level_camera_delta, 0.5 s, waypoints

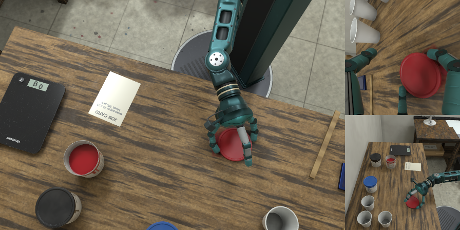R 182 928 177, 22 67 -71, -19 75 64, 113, tips 0 -66 153, 55 32 152, -56 32 152. Camera 966, 0 96 28, 100 0 0

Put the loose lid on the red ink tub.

R451441495498511499485t500500500i494496501m507496501
